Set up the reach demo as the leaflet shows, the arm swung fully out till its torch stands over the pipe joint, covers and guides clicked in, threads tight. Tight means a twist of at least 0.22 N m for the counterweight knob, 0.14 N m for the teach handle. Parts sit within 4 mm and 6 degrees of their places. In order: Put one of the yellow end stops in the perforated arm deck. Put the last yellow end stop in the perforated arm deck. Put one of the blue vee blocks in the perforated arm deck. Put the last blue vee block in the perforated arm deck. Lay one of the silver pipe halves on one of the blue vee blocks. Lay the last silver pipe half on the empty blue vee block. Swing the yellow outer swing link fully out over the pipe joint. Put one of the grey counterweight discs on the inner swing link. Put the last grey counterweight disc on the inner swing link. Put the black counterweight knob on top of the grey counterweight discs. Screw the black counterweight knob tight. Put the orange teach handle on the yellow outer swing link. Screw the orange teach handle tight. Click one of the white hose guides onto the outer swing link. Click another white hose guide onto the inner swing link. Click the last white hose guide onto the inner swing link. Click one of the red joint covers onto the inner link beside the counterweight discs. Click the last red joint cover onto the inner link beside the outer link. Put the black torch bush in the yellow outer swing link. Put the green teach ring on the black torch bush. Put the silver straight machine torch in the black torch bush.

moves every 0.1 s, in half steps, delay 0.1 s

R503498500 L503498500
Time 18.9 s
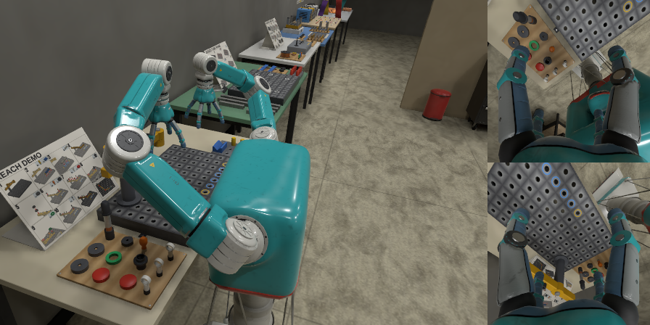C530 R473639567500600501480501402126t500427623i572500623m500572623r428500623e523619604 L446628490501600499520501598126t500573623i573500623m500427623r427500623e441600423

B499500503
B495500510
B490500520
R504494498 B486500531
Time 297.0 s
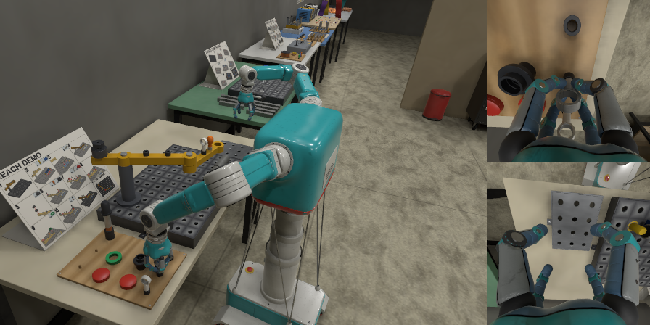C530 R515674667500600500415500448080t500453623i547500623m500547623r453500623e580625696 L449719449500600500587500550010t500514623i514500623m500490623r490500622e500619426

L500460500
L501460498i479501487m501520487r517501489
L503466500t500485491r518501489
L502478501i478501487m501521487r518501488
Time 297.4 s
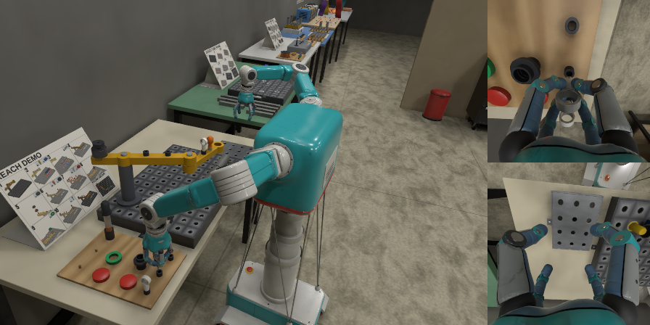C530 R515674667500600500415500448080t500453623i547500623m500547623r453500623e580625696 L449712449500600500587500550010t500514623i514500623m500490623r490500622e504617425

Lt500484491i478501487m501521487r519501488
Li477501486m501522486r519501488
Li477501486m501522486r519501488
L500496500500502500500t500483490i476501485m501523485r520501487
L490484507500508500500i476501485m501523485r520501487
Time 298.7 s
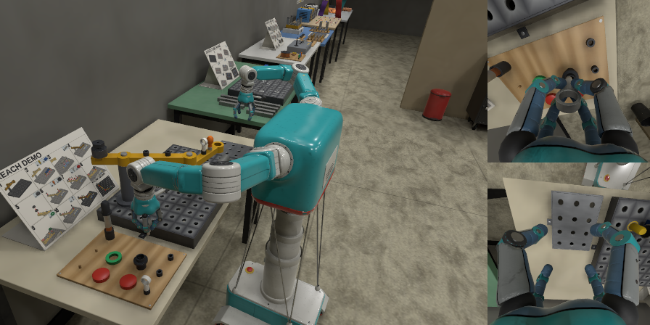C530 R515674667500600500415500448080t500453623i547500623m500547623r453500623e580625696 L436691468500600501599500513010t500513623i513500623m500491623r491500622e495619428

L480428581500538500500i475502484m502523485r520502486
L484428582502538501500i475502484m502523485r520502487e447496536
L487430584502538501500i475502484m502523485r520502487e448488542
L491430586502538501500i475502484m502523485r520502487
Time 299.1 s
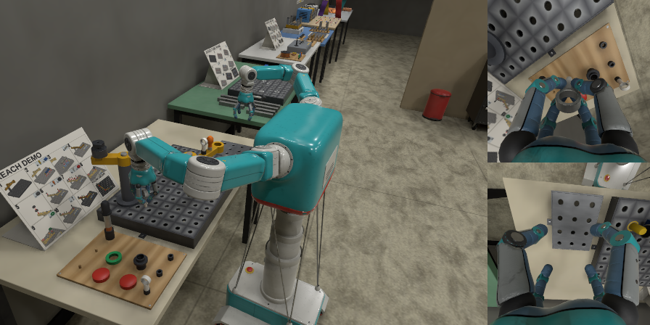C530 R515674667500600500415500448080t500453623i547500623m500547623r453500623e580625696 L432677486501600502599499484010t500513623i513500623m500491623r491500622e483620434

L496432585500538500500t500482489i475502484m502523485r520502487
L501432586502538501500i475502484m502523485r520502487
L507434588502538501500i475502484m502523485r520502487
L513438590503534500500i475502484m502523485r520502487
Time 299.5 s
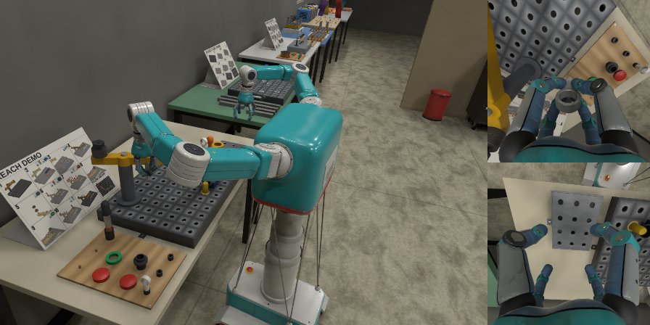C530 R515674667500600500415500448080t500453623i547500623m500547623r453500623e580625696 L430662504501600502590500457010t500513623i513500623m500491623r491500622e472618445

L517442590503528500500i475502484m502523485r520502487
L523448589500518500500i475502484m502523485r520502487
L528456586t501482489i475502484m502523485r520502487
L533472575t501482489i475502484m502523485r520502487e481480555
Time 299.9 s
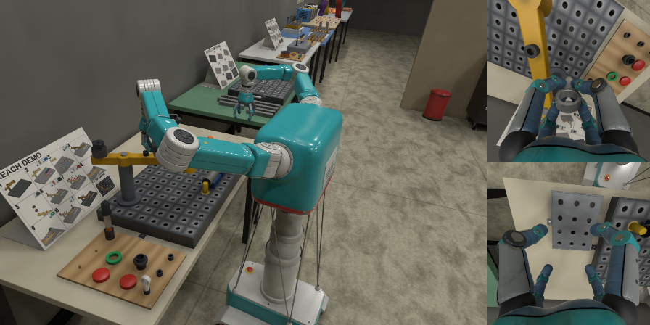C530 R515674667500600500415500448080t500453623i547500623m500547623r453500623e580625696 L433650524502600503579500439010t500513623i513500623m500491623r491500622e463614459

L532488562t501482489i475502484m503523485r520502487e488484541
L526506540t501482489i475502484m503523485r520502487
L517516522t501482489i475502484m503523485r520502487
L507512507t501482489i475502484m503523485r520503487
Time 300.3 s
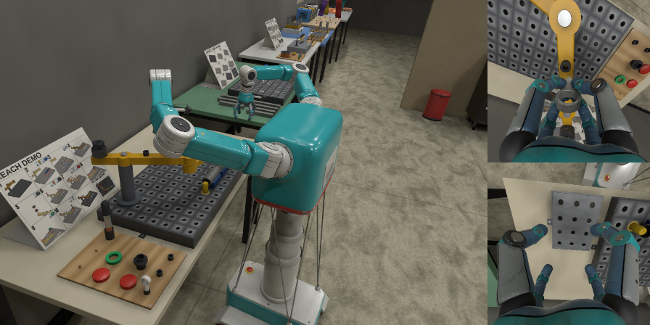C530 R515674667500600500415500448080t500453623i547500623m500547623r453500623e580625696 L439648537502600502579500439010t500513623i513500623m500491623r491500622e460611469

L503502502t501482489i475502483m503523485r520503487
Lt501482489i475503483m503522485r520503487
Lt501482489i475503483m503522485r520503487
L501498498t501482489i475503483m503522485r520503487
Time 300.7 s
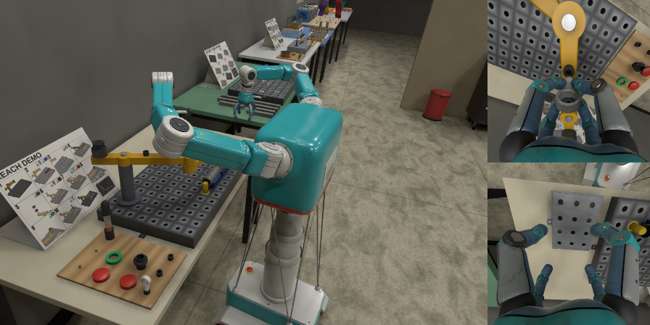C530 R515674667500600500415500448080t500453623i547500623m500547623r453500623e580625696 L440650539502600502579500439010t500513623i513500623m500491623r491500622e460612469

L502512501501498498500t501482489i475503484m503522486r520503488
L502526501502496497500t501482489i475503484m503522486r519503488
L502528501t501482489i475503484m503522486r520503488
L502522501t501482489i475503483m503522485r520503487
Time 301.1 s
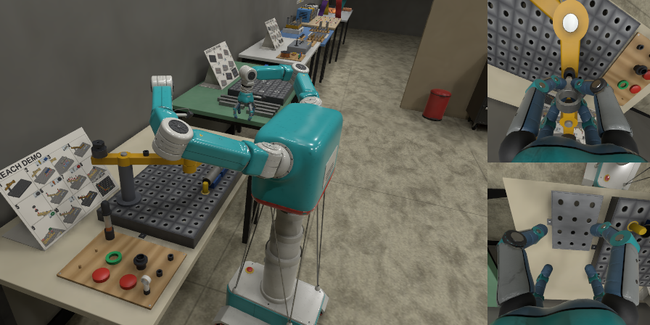C530 R515674667500600500415500448080t500453623i547500623m500547623r453500623e580625696 L440654539503600503580499440010t500513623i513500623m500491623r490500622e459613469

L503510500t501482489i475503483m503522486r520503487
Lt501482489i475503483m503522486r520503487
Lt501482489i475503483m503522486r520503487
Lt501482489i475503483m503522486r519503487
L500498500t501482489i474503483m503522486r519503487
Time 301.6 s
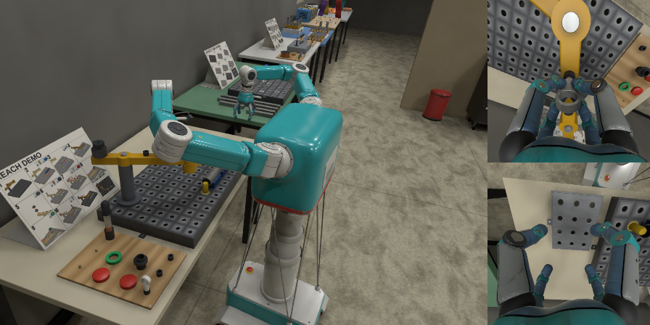C530 R515674667500600500415500448080t500453623i547500623m500547623r453500623e580625696 L440657539503600503580500440010t500513623i513500623m500491623r490500622e459615468

L500504500t501482489i475503483m503522486r519503487
L503510500t501482489i475503484m503522486r519503488
L503512500t501482489i475503484m503522486r519503488
L501510498t501482489i474503483m503522486r519503488
